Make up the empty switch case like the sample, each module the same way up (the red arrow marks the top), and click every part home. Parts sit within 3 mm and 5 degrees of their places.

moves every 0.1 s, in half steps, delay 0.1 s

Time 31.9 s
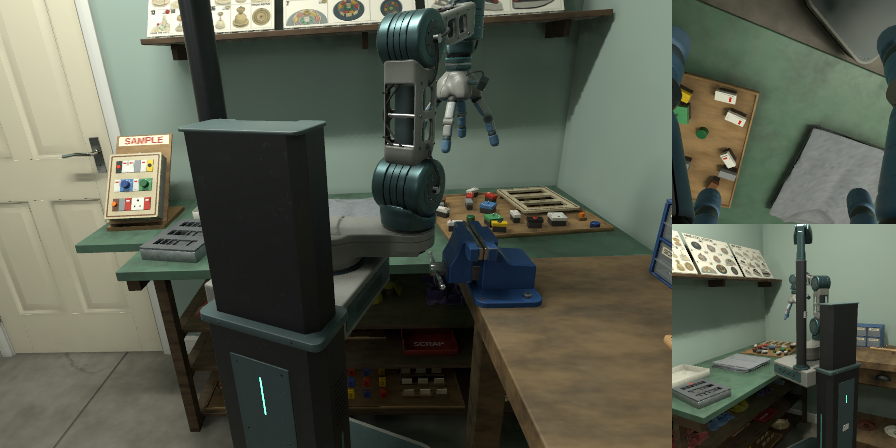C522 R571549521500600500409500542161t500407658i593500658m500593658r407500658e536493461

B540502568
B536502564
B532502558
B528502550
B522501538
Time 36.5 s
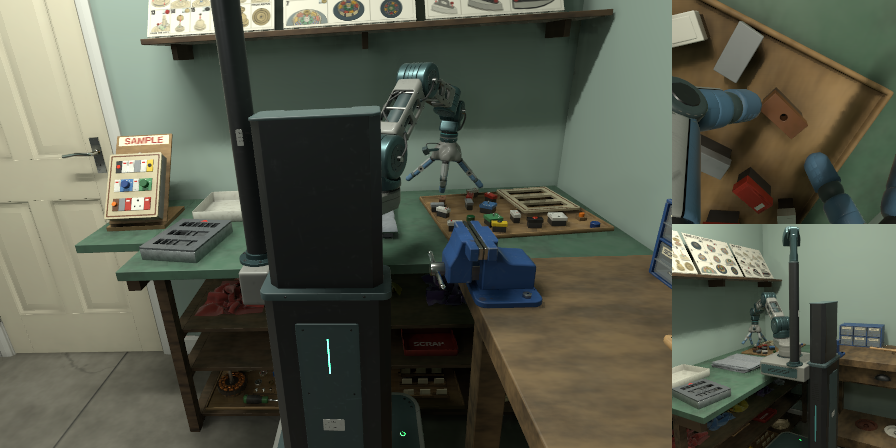C522 R591612617493600501530501595053t500465657i624500638m500536657r376500638e557518563

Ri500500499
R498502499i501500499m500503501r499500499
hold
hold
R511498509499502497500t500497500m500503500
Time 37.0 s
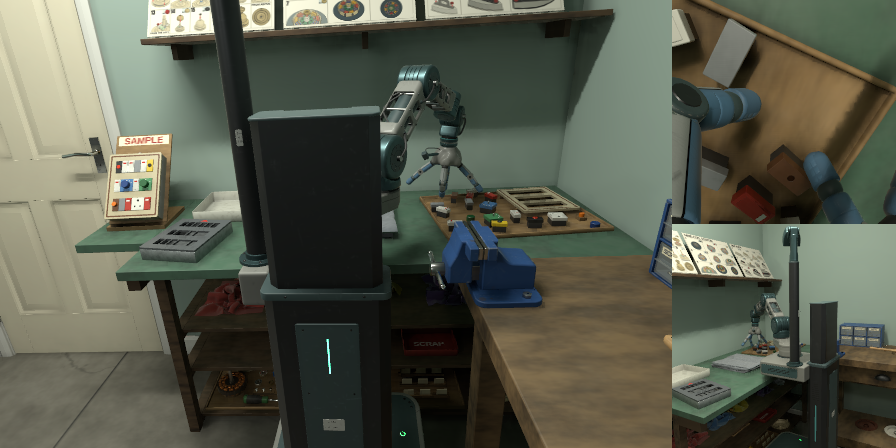C522 R591614618493600502532500595053t500464658i625500637m500536658r375500638e558518563

R523496516498502492500t500485500m500515500
R536498526495504488500t500485500m500515500
R545498533495506485500
R545500531495506485500
R536502526495504488500
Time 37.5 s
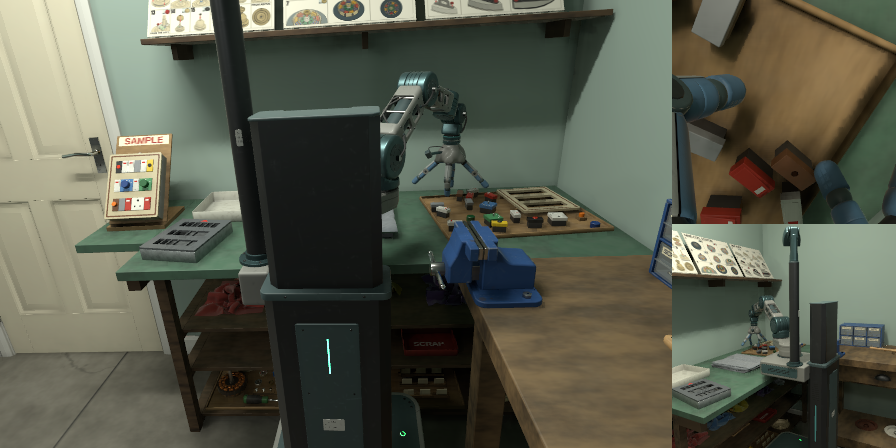C522 R600614624502600499536500593083t500449658i624500638m500551658r376500638e558527570

R520504514
R506506506
R500504500499500497500
R499502502
R499500502
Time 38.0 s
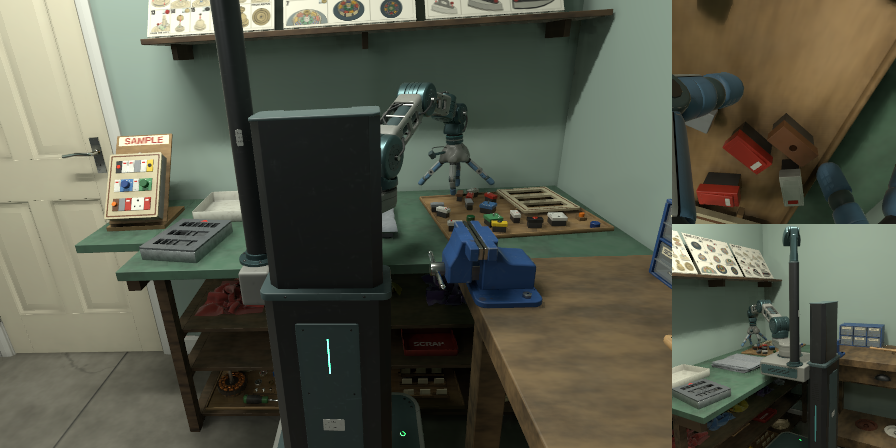C522 R604615626506600497537500593084t500448658i624500638m500552658r376500638e558531573

hold
hold
hold
R498484499500502500500
R498470496500506500500
R488466488500524500500
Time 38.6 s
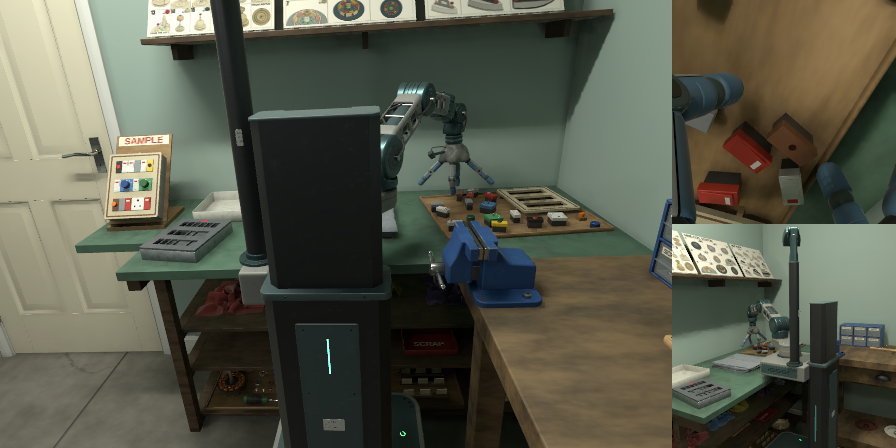C522 R604614626507600497537500593084t500448658i624500638m500552658r376500638e557530573

R478472478500544500500
R467484465500558500500
R461494456500564500500
R458498452500568500500
R457500451500570500500e481458468
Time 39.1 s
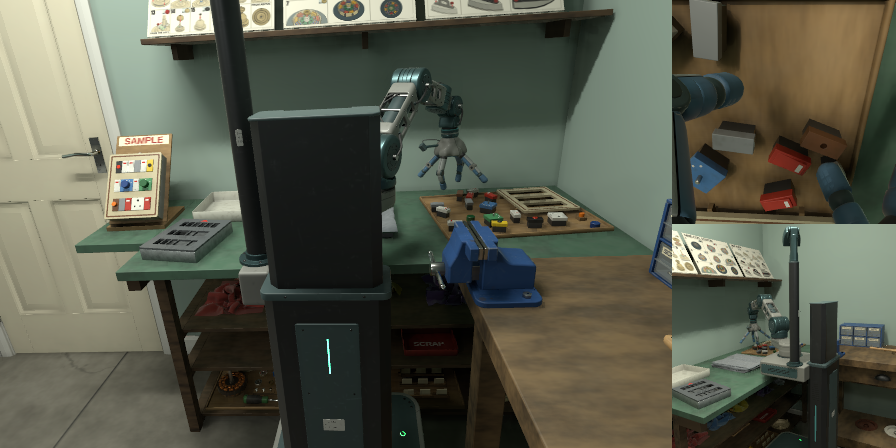C522 R596608618505600495576499565084t500448658i624500638m500552658r376500638e551516566

R457500451499568502500
R458500452499568502500
R461508459499566502500
R467518465499558502500
R479528476500542500500
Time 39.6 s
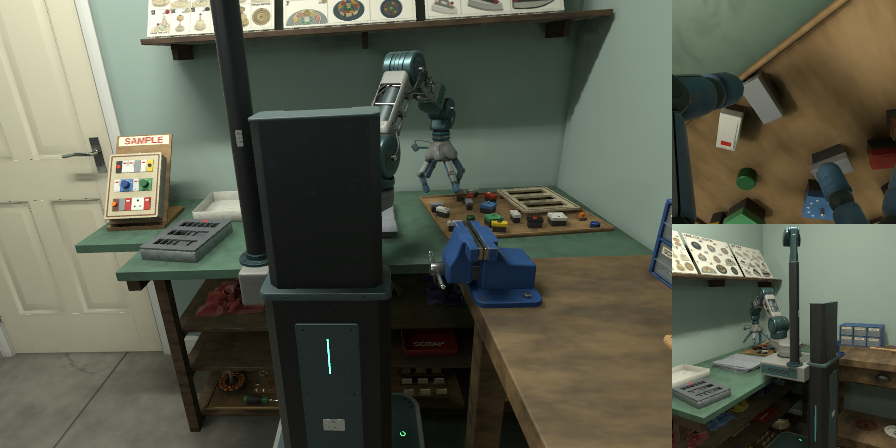C522 R585609605501600493600499506084t500448658i624500638m500552658r376500638e546508560

R490532489500526500500
R497524498
R501512498
R501504498
hold
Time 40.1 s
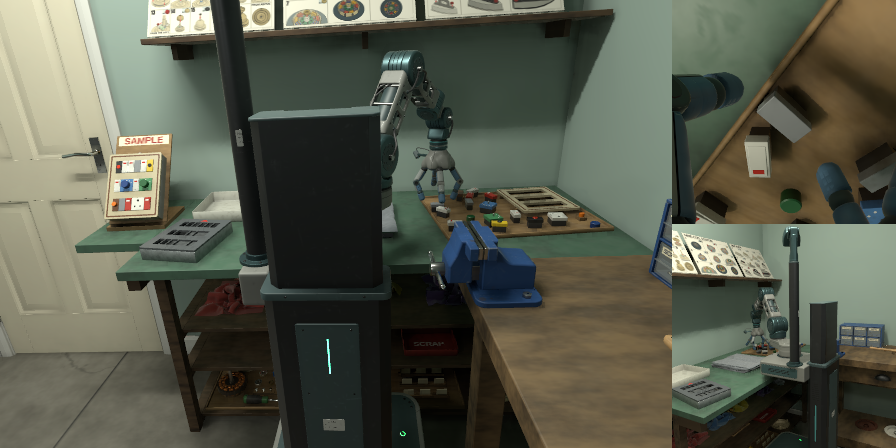C522 R583615603500600493599499490084t500448658i624500638m500552658r376500638e546509561

hold
hold
R500518500t500507500m500494500
R500534500501500503500t500513500m500488500
R500530500t500513500m500488500
R500516500t500513500m500488500
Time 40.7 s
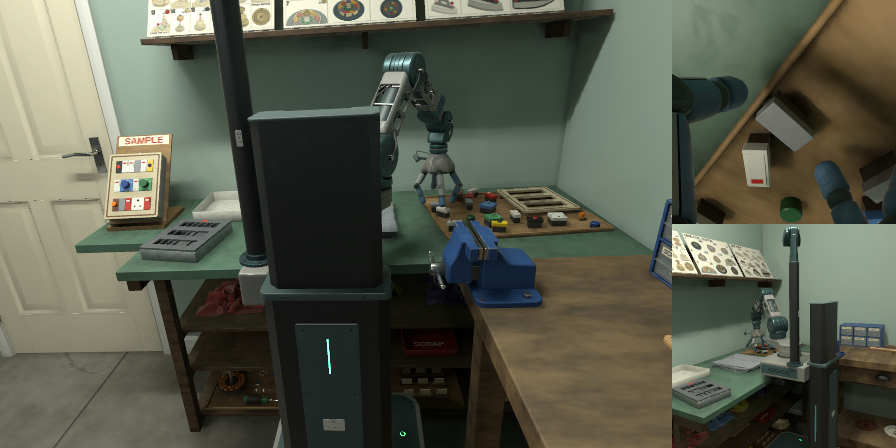C522 R583620603499600493599501490068t500458658i624500638m500544658r376500638e548511562

R500506500t500513500m500487500
Rt500506500m500488500
Rt500505500m500494500
Rt500505498i499500501m500495498r501500501
Rt500513494i495500505m500485493r505500505
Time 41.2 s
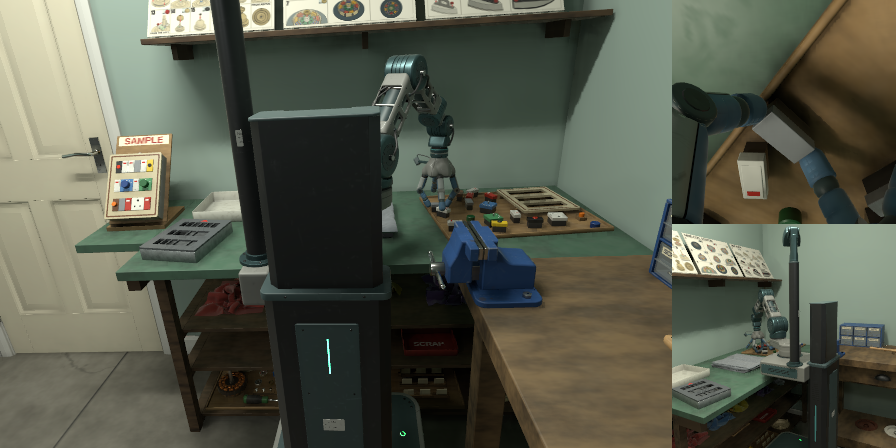C522 R583621603499600493599501490042t500470658i624500638m500531658r376500638e549511563

Rt500518492i493500506m500475488r507500506
Rt500515493i493500506m500477489r507500506
R500488500t500517492i493500505m500472486r507500505
R500476500t500518492i493500505m500470485r507500505
R498460499t500519491i493500505m500469484r507500505
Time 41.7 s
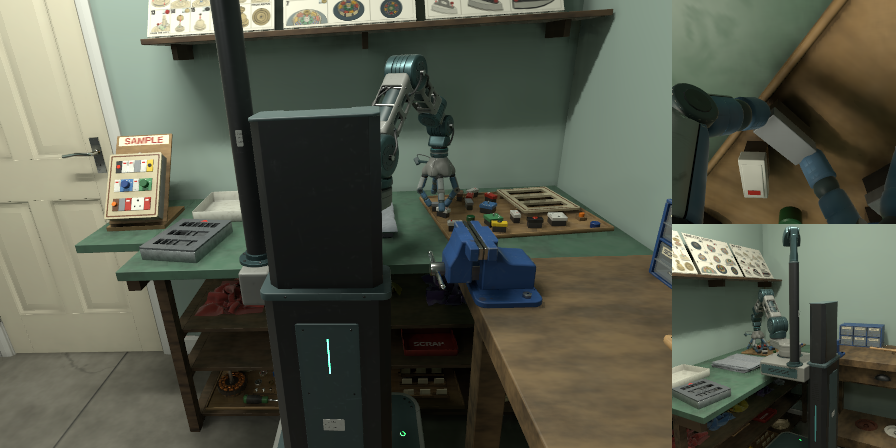C522 R583619603499600493599501490039t500473656i615500645m500531657r385500645e548510562

R494448499i493500505m500468483r507500505
R470438496500494500500i493500505r507500505
R441438491498488499500i493500504r507500504
R409460486498482499500
R387486483500480500500
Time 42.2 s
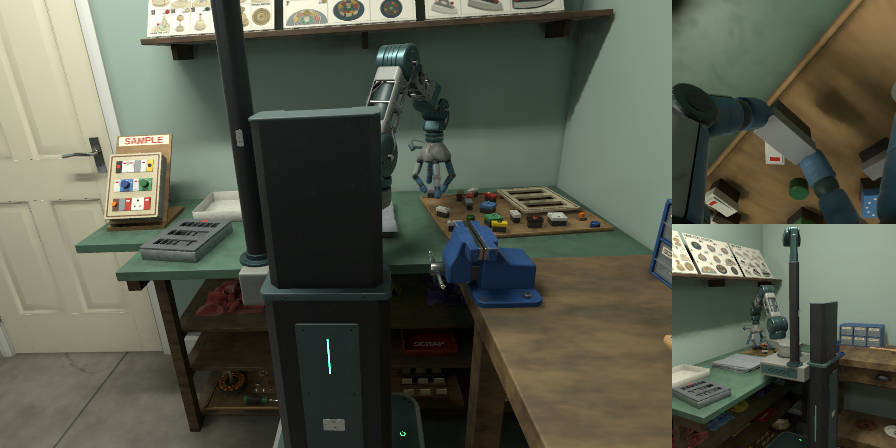C522 R576606602500600493600500494039t500473656i606500652m500531657r394500652e540503556

R379498480499478502500i495500502r505500502
R378500479499478502500
R379500480499478502500i495500502r505500502
R379500480497478501500
R378500479497478501500
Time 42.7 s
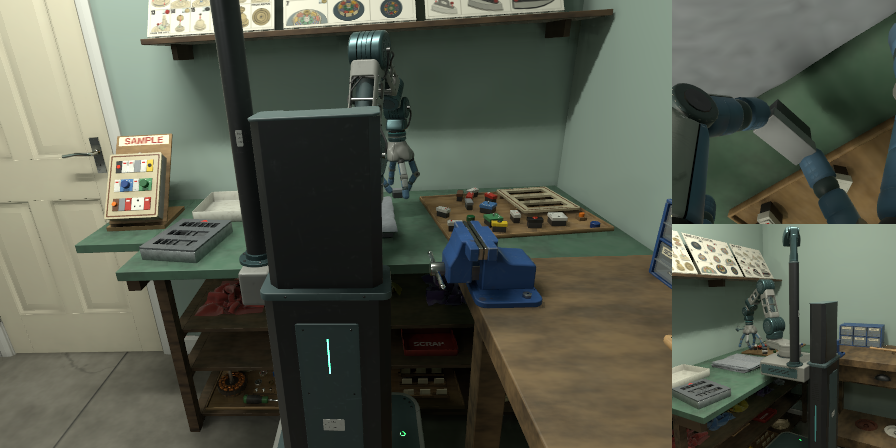C522 R544604597501600494599500515039t500473656i599500655m500531657r401500655e521495548

R379500478500478500500e449490468
R381500477500478500500
R381498477499478502500
R379500478499478502500
R378500475499476502500
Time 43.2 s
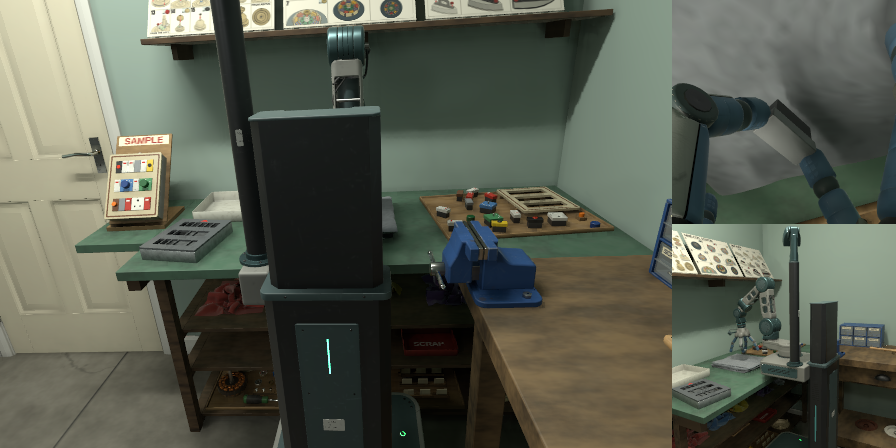C522 R508604590503600494593499537039t500473656i598500655m500531657r402500655e504493538

R382500472499478502500
R382500472499478502500
R381500474499478502500
R380500471499478502500
R381498470499478502500
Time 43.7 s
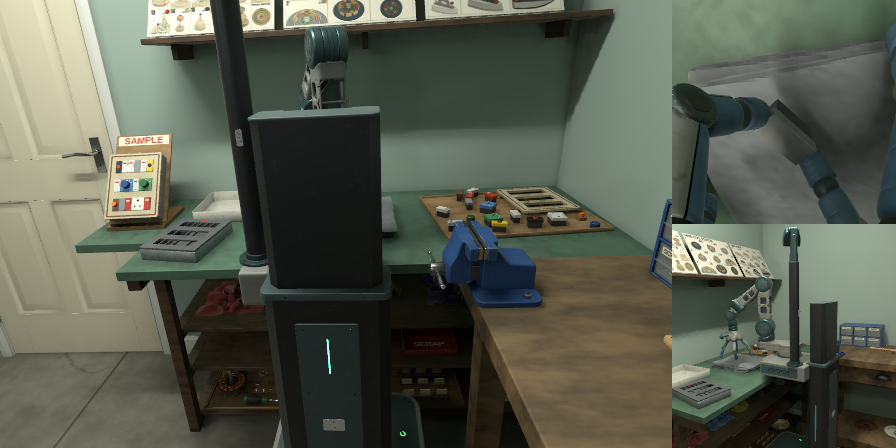C522 R479604583504600495584500554039t500473656i598500655m500531657r402500655e494493535

R382498468500478500500
R382500468500478500500
R382500468499476502500
R383500466499476502500
R384500465499478502500
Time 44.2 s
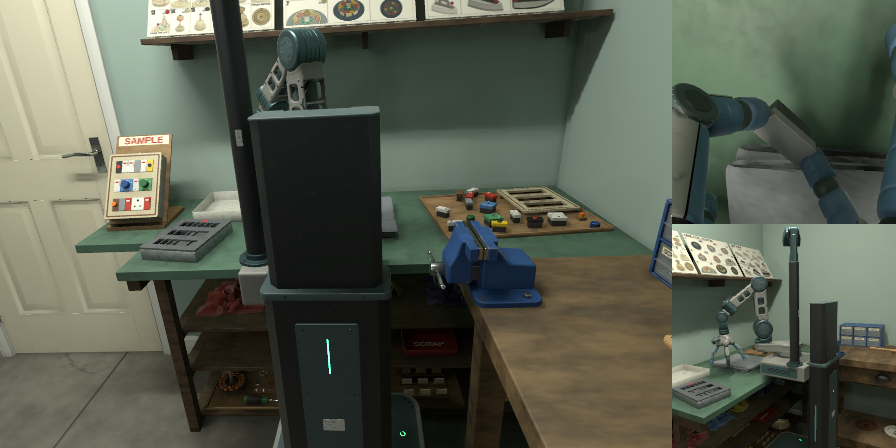C522 R443604574505600495569500572039t500473656i598500655m500531657r402500655e475493536

R383500462502478501500
R383500462502478501500
R384500460499478502500m500467482
R385500458499478502500
R385498458501478503500
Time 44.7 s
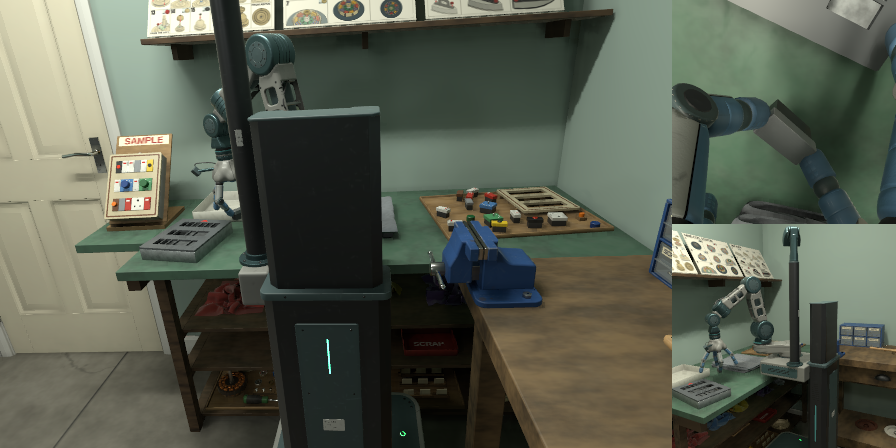C522 R415604564507600496555500584039t500473656i598500655m500531657r402500655e458495536

R385498458501478503500
R386500461502478501500
R386500461500478500500
R389500460499478502500
R398502464501480503500
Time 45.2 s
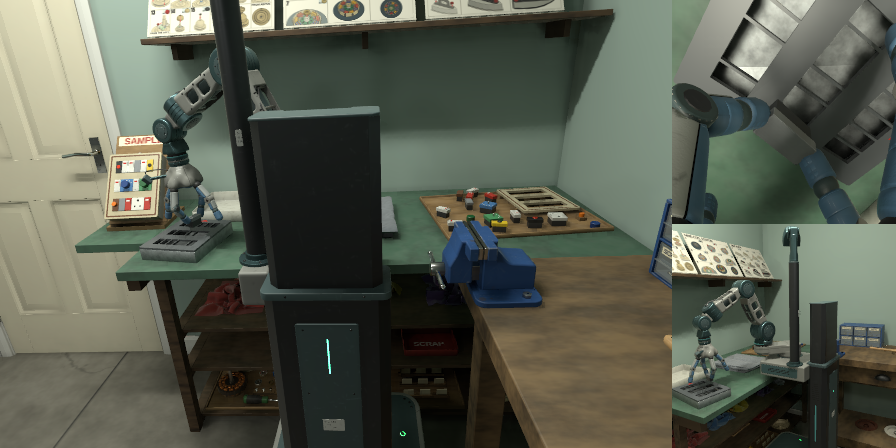C522 R380604551508600498534500594039t500473656i598500655m500531657r402500655e432503532

R423510473501484503500
R450518482501488503500
R476516493
R492508498
hold
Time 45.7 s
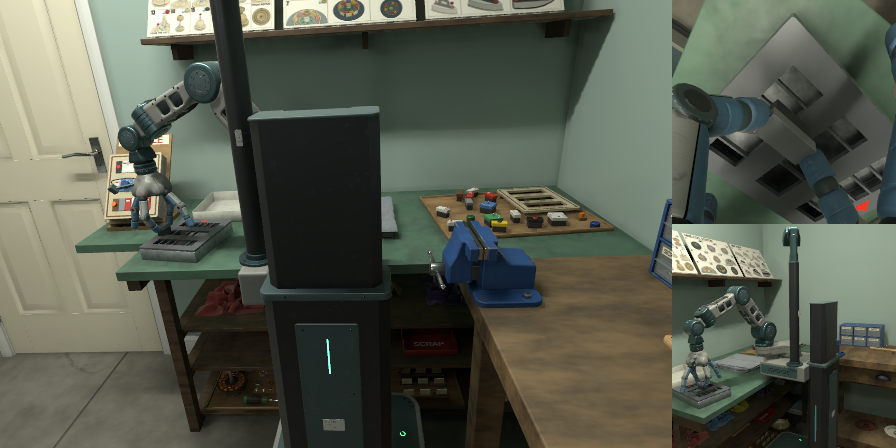C522 R365607546507600499523500597039t500473656i598500655m500531657r402500655e422508530

hold
R502500501
hold
R501500498
R501500494501498498500
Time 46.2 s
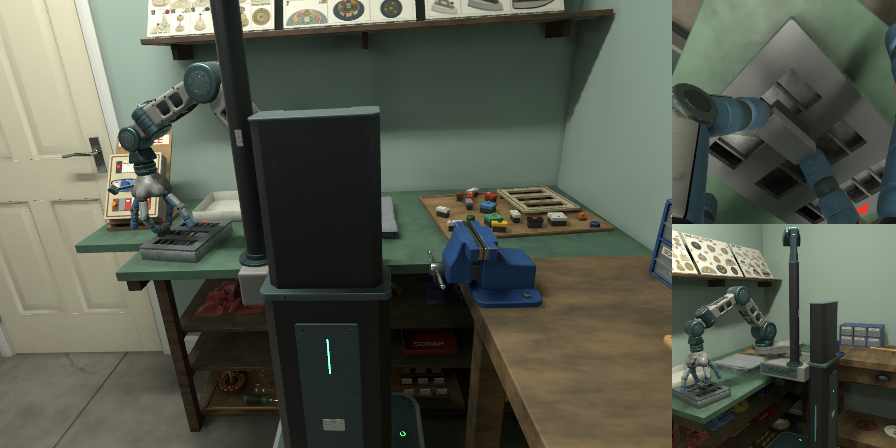C522 R365607546506600499523500597039t500473656i598500655m500531657r402500655e422508530

R502502489503498499500
R502510492
R501518498
R502520501
R500520500
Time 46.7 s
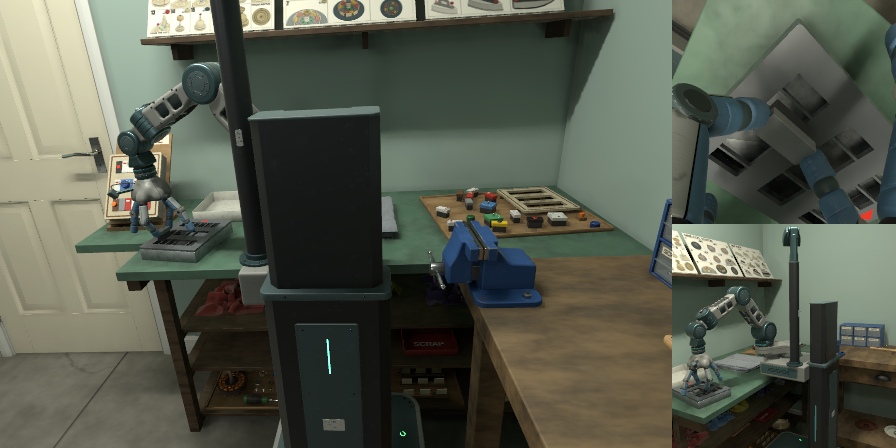C522 R365610545507600500523499597039t500473656i598500655m500531657r402500655e421509529

R500516500t500519492m500466481
R500516500
R502522501
R502524501
R500514500m500468482
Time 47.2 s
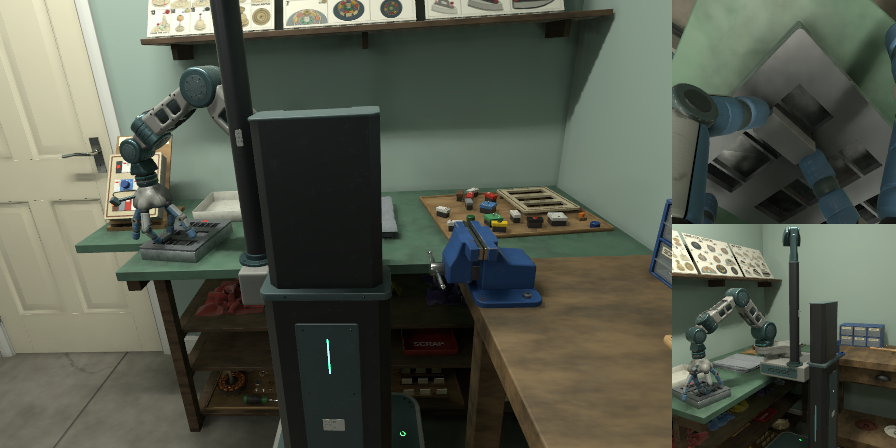C522 R365616545507600500523499597039t500472657i598500655m500530657r402500655e419511529

R500504500
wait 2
Rt500510496m500483492
R500504500501500498500t500501500m500501500
Rt500498500m500502500
Rt500495500m500503500
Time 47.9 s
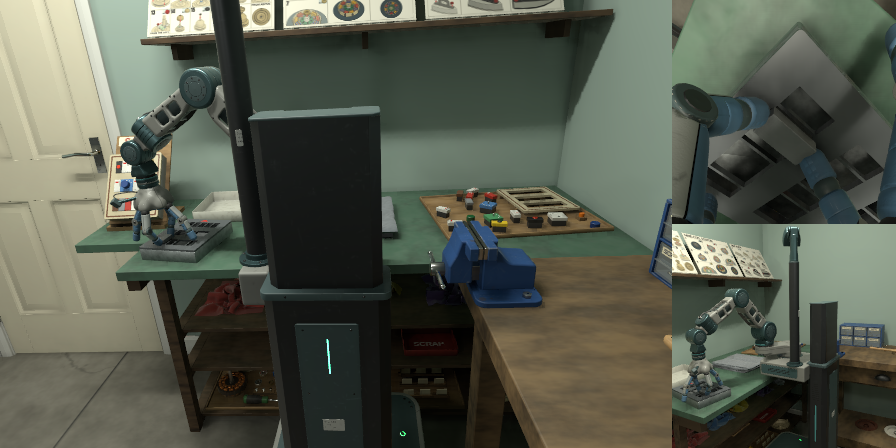C522 R365616545507600500523499597040t500473657i598500655m500532657r402500655e419511530

Rt500491501i508500496m500504500r492500496
Rt500490501i514500492m500505500r486500492
Rt500490501i519500488m500505500r481500489
Rt500491501i516500489m500502500r484500489
R502494501i512500491m500499500r488500491
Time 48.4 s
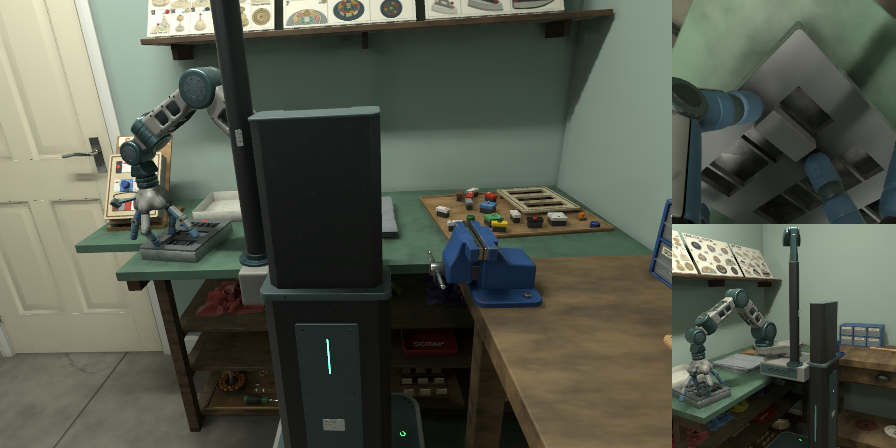C522 R365616545507600500523499597054t500465656i610500648m500538657r390500649e418511530

R502476504t500495502i508500494r493500494
R505470519t500500501i504500497r495500496
R510482543t500504500i503500498
R510500546
R506510525
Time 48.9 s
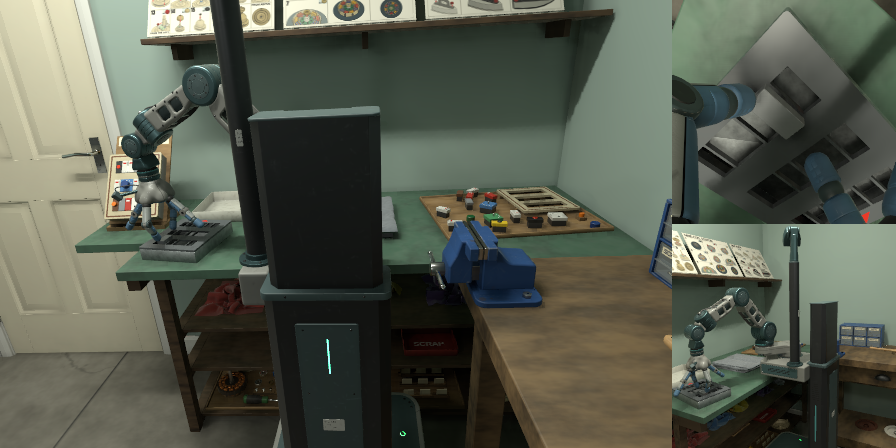C522 R366612549507600500523498597058t500460658i623500639m500537657r377500639e421510532

R502516504
R501520498t500501500
R502522501
hold
Rt500498502
